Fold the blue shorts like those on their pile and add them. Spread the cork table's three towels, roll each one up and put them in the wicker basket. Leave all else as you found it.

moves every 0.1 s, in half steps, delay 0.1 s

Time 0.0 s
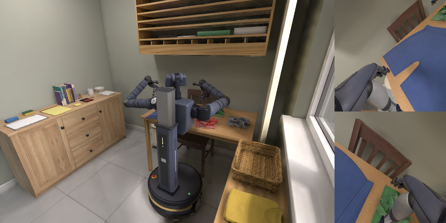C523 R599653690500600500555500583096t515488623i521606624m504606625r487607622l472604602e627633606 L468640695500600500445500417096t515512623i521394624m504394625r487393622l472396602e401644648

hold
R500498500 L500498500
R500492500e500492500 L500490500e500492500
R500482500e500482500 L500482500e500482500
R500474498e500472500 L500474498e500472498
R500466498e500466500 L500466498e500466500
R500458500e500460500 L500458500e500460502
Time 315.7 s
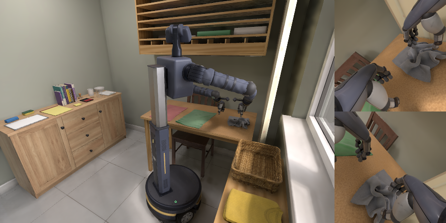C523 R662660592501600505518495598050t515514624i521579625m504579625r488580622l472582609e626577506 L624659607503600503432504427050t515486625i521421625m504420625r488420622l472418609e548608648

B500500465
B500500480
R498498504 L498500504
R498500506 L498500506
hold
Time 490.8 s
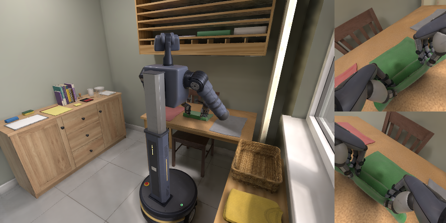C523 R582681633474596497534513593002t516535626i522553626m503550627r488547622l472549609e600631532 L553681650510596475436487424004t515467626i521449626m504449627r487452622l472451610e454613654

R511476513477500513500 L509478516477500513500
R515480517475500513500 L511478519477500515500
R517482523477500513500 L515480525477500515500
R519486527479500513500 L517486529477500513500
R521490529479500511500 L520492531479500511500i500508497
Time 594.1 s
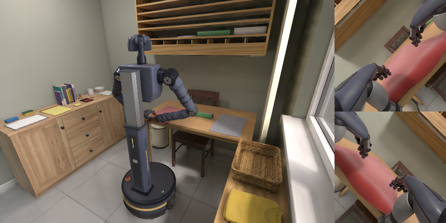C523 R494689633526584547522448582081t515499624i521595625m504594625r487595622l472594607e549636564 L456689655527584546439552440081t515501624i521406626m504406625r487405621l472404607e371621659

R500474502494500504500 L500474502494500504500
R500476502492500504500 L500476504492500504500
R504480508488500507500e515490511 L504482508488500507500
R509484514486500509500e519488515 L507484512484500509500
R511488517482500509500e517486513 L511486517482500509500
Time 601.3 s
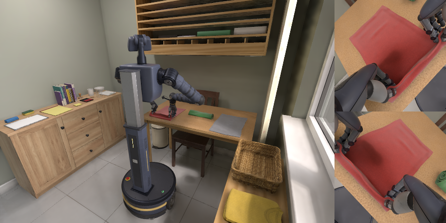C523 R503682642476589460524545586000t515536625i522550626m503549626r487547622l472550609e565619581 L460682667477588459437454437000t515464625i521450625m504452626r488452622l472411609e383593683

R502502508523500487500t500482499i500522500m501522499r499523500l500526500 L504502506523500487500t500518500i499477500m500476500r499476501l500509500
R500502506523500487500t500480500i499520499r501515499l501519499 L504502506523500487500t500519501i500480500m500482500r500482499l500505500
R500502506523500487500t500488500i499513499m501509498r502508498 L504502504523500485500t500511500i500489498m500488499r501490499l500502499
R500498506523500487500t500496500m500505500r501506499l501504499 L504498502523500485500r501495499l501502499
R500496502521500487500i500502500 L504496502521500489500i500498500m500497500
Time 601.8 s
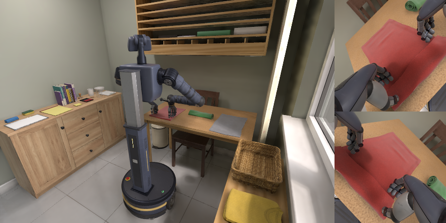C523 R504683645488597480528522593041t515518624i521574625m504573625r487573622l472576609e564621578 L461683669489597480433478429040t515481624i521426625m504427625r487426622l472421609e379596680

R500490502517500489500r500502500 L502492502518500491500l500501500
R500486500516500491500 L502486498516500491500
R494482498512502497500 L502482494507498490500
R490480495508502504500 L501478488501498490500
R486478491506502506500 L499478482500498492500
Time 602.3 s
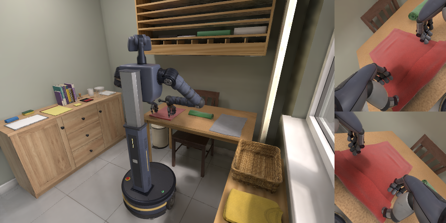C523 R504679645494600495530507595042t515518624i521575625m504575625r487576621l472578609e564623575 L462679669499600492432493427042t515482624i521424626m504425626r488424622l472422609e375599677

R483482487506502506500 L497482478498498492500
R488490491504502504500 L497490486498498494500e492494498
R496496496 Le498494502
hold
hold
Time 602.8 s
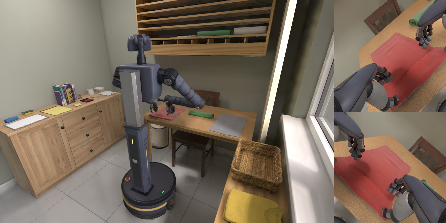C523 R501676643491600499531504595042t515518624i521575625m504575625r487576621l472578609e563623572 L462676666504600491433496426042t515482624i521424626m504425626r488424622l472422609e372598676

R490498495506502502500t500505500i500495500m500495500r500495500l500494500e500502498 L499498488504500494500t500495501i500506500m500506500r500505500l500505500
R479498489514502501500 L499496476507498488500
R475502483518502501500t500505500i500495500m500495500r500495500l500494500 L499502472507498486500t500495500i500506500m500506500r500505500l500505500
R475510483518502499500t500504500i500496500m500496500r500496500l500497500 L499510472507498484500i500502499m500501499r500504500l500504500
R477524483518502499500t500499500i500499500m500499500 L497524472509498484500t500493498i500504499m500502499
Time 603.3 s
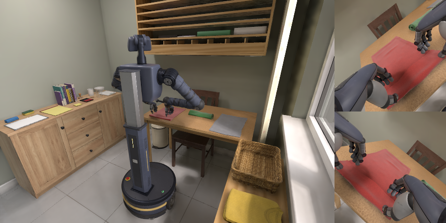C523 R497676641490599509532495594032t515523624i521570625m504570625r487570621l472571609e562625570 L462676662512599496434505425031t515477625i521431626m504431626r488430622l472428609e369601673

R479534487518502501500t500504499i500497499m500498499 L497534474509498486500t500498500i500502500m500501500
R482534493518500501500t500502500i500499500m500499500 L503534480507498486500t500497499i500502500
R486530501516500501500t500503500i500498500m500499500 L509530488507500486500t500495499i500503500m500502500
R494524502512500499500t500506499i500497500m500498500 L508524496507500490500t500501500i500499500m501500500
R500518504508500498500t500499500i500501500m499500500 L504518500506500494500i500499500e504510494
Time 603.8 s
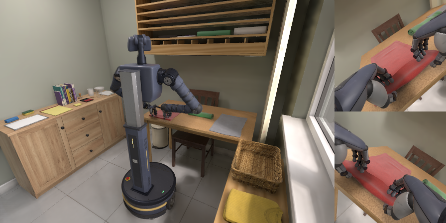C523 R492684640490597524533480592026t515526624i521567625m504567625r487568621l472571609e557630563 L464684657526597504436520425022t516470623i521435625m504433625r488432622l472430609e367610666

Rt500499500i500501500m500501500 Lm500499500
R500502500m500501500 L500502502
hold
hold
R502500504506500498500t500503500i500497500m500496500r500496500l500496500 L500500504506500496500t500497500i500503500m500504500r500504500l501505500
R504500506512500493500i500496500m500495500r500495500l500495500 L500500508512500493500t500496500i500504500m500505500r500505500
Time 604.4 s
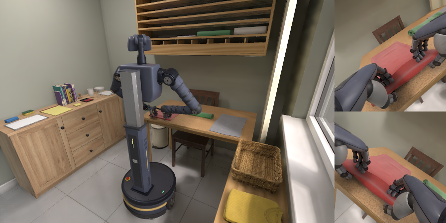C523 R492686641491596527533477592026t515527624i521567625m504567625r487568621l472570609e556631562 L464686657528596506437523426026t515474624i521433625m504433625r488432622l472430609e367612665

R504502504514500491500t500503500i500496500m500495500r500495500l500495500 L500502506514500493500i500504500m500505500r500505500l500505500
R504502504510500494500t500503500i500496500m500495500r500495500l500495500 L502502504512500493500t500497500i500504500m500505500r500505500l500505500
R504498506496500502500i500496500m500495500r500495500l500495500e509494512 L504498506496500502500t500497500i500504500m500505500r500505500l500505500
R506496508481500511500t500503500i500496500m500495500r500495500l500495500 L504496510481500511500i500504500m500505500r500505500l500505500
R508496508473500515500t500503500i500495500m500495500r500495500l500495500 L504494510473500515500t499497500i500504500m500505500r500505500l500505500
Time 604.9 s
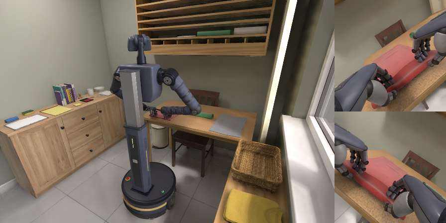C523 R494686642494595531532473591014t515531624i521560625m504559625r487560622l472562609e556631562 L465686659530595510437527427014t516469624i521440625m504440625r488440622l472439609e367613664

R506496508471500517500t500503500i500495500m500495500r500495500l501495500 L502496508471500517500t499497500i500505500m500505500r500505500l500505500
R504496506471500515500t499504500i500495500m500495500r500495500l501495500 L502496506471500517500t499496500i500505500m500506499r500505500l500505500e520468535
R502496504475500515500t499504500i500495500m500494500r500495500l500495500 L502496504475500515500t500495500i500505500m500507499r500506500l500505500
R502498502484500509500t499504501i500495500m500494500r500495500l500495500 L500498502484500509500t500494500i500506500m500507499r500506500l500505500
Rt500505500i500494499m500494499r500494500l500495500 Lt500496499i500506499m500505499r500506499l501505500
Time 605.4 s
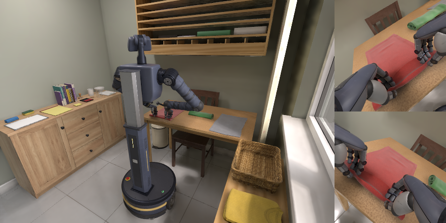C523 R494685643479598507534500594004t515534625i521554626m504552626r487552622l472554609e560627568 L465685660516598486436500424008t516468625i521445626m504445627r488448622l472447609e371606672

R500500498498500500500t500507499i500493498m500495499l500496500 Lt499497499i500507498m500502498
Ri500495499m500498499 Lt499491498i500504499m501505498
Rt500510497i499495498m501497498 Lt500485496i499505498m501505498r500501500
Rt501514496i499493498m501495498 Lt500481495i499508497m501506498
Rt501517495i499491497m501494498
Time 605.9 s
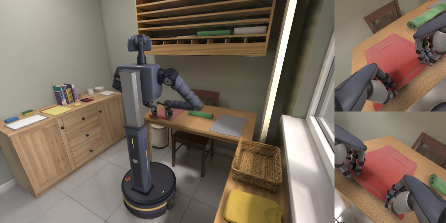C523 R494685643479598505534502594002t515535625i521553626m504550626r487547622l472549609e561627569 L465685660516598485436498424005t517467625i521448626m504446627r487453621l473451609e371605672

Lm500506497
Rm500494497
R500498500498500502500t501517495i499491497 L502496502496500502500
R502488506492500504500 L502486506490500506500
R507478512484500509500 L505478512486500509500
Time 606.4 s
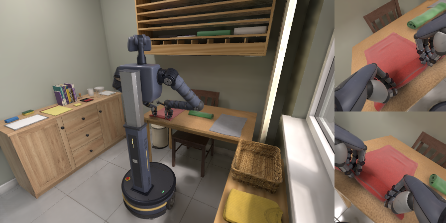C523 R494684643478597504534504594001t515535626i522552626m503550627r487547622l472549609e561627569 L465684660514597483436496424003t518465625i522448626m504447626r487453622l473451609e371605673

R509474516483500511500m501494497 L509474516483500511500
R511474517483500511500t501518494e518474531 L511476517481500511500m501506498
R513478519482500509500 L513480519483500511500
R511484519484500509500 L511484519484500509500e525466523
R507492512
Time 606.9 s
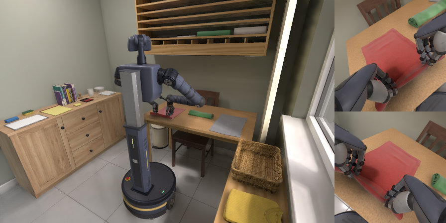C523 R497678647469595489533522592000t516535626i522551626m504550627r487547622l472549609e565621576 L467678664505594468437478425003t518465625i522448626m504448626r487453622l473451609e376596679

L502496504
hold
R498498498500500500500
hold
R500500500
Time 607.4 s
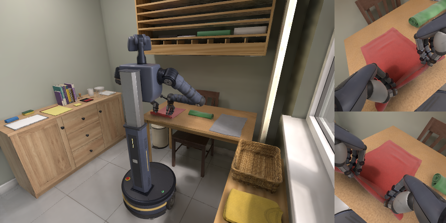C523 R497677647468594487533524591000t516535626i522551626m504550626r487547622l472549609e565620577 L468677664504594465437476426003t518465625i522448626m504448626r487453622l473451609e378594681

hold
hold
hold
R504492502492500504500 L500492504492500504500
R506486506486500509500 L502486508486500509500
R508486510484500509500 L505486512484500509500
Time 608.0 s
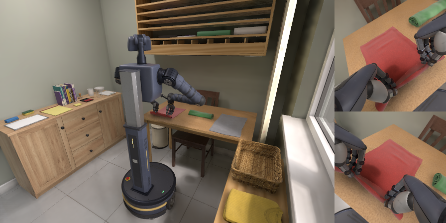C523 R497676648466592483532528590000t516535626i522551626m504549626r487547622l472549609e566619578 L468676665503592462438472427003t518465625i522448626m504448626r487453622l473451609e378593681

R508492510484500509500 L503492512484500509500
R506494506490500504500 L500494508490500506500
hold
Lt498484495
hold
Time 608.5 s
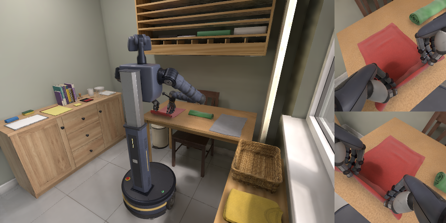C523 R498674649461589475531538587000t516535626i522551626m504549626r487547622l472549609e567617581 L468674666498589454440462430002t518465625i522448626m504448626r487453622l473451609e382589683

hold
hold
hold
R504508504490500506500 L500508504490500506500i498509497
R506514510481500511500 L503514510481500511500
R511514517477500513500 L507514516479500513500
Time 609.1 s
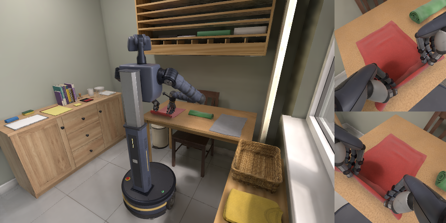C523 R498675649459586471530543585000t516535626i522551626m504549626r487547622l472549609e566617582 L468675666495586450441457432002t518465625i521448626m504448626r487453622l473451609e383588684

R513510519479500511500 L511510519479500513500e535494510
R515508521480500509500 L511508521483500511500m500506498e539494510
R515504521484498509500 L511504521484502509500t499483495
R513506519 L511506521
R513508517498500502500 L511508519i500509497m501506497
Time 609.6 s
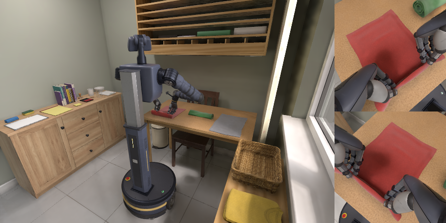C523 R501677654451576457524559577000t516535626i522551626m504549626r487547622l472549609e564616589 L471677671487575436445440441002t518466626i521449626m504449627r487453622l473451609e392587686

R507504512 L505506512
hold
R502500500 L498500500t498482494
hold
hold
R504508504504500496500 L502508506504500498500
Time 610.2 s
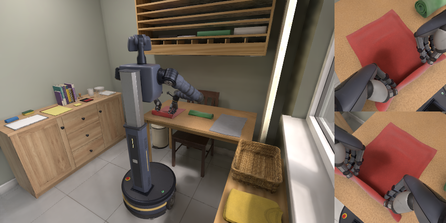C523 R502678656450575457524560577000t516535626i522551626m504549626r487547622l472549609e564616590 L472678673487575436445440441002t518466626i522449626m504449627r487453622l473451609e394588686

R506514510510500494500 L504514510510500496500
R504516510516500491500 L504516510516500491500
R504516506517500489500 L502514506517500489500
R502510500512500493500 L500510502512500493500
hold
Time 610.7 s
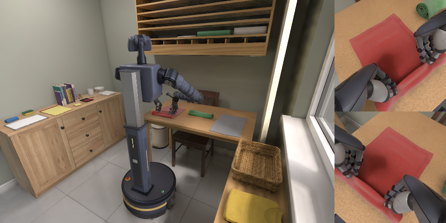C523 R504681659455582464527550582000t516535626i522551626m504549626r487547622l472549609e564617588 L473682675491582443442449436002t518466626i522449626m504449627r487453622l473451609e393590686

R500500500 L500500502
hold
R500500500502500500500t501517494 L500500502502500498500m500506497l499500500
R502502502508500496500t500510496i499499499m500502499r499507501l499506501 L502502504508500496500t497490496i499502499m500499498r499493501l498494501
R502504506514500491500t499495499i499513501m500513500r499516501l498516501e504498496 L502502504514500493500t497504499i499488501m500489500r499484501l497482501
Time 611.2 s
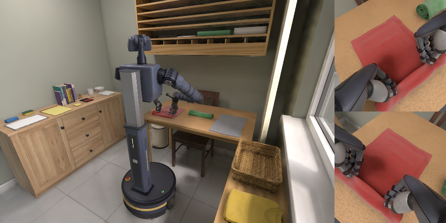C523 R504682659456583467528548583000t516535626i522551626m504549626r487547622l472549609e564618588 L474682676492583445442452435002t518466626i522449626m504449627r487453622l473451609e393590686

R504502508517500489500t499485499i499521500m500522500r500524500l499523501 L502502506519500489500t497514499i500478500m500480500r499476500l500476500
R504500508521500487500t499482500i499520500r500517500l501519499 L504502506521500487500t497516499i499480499m500483499r500483500l502480499
R500502506523500487500t500488500i500514499m500512499r501508499l502511499 L506502504523500487500i499485499m500488499r501492499l502489499e482512493
R500502506525500487500i500505499m500506499r501506499l502506499 L504500504523498487500t500505500i499495499r501494499l501495499
R500498504523500487500 L504498502521500487500t500501500
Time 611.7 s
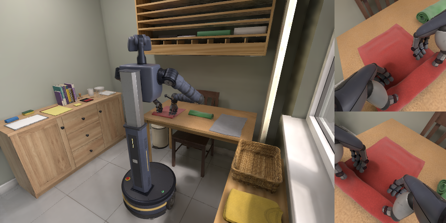C523 R505683661465592482532530590037t515520625i521573626m504571626r487571622l472574610e564619585 L475683678501592461438470428038t515480624i521427626m504428626r487430622l472425610e389592684

R500494502521500489500 L504496502521500487500
R500492502517500489500r500501500 L502492502519500489500
R498486502516500491500 L502486500515500489500
R496480498512500493500 L500480496510500494500
R496478492 L496478490506500496500
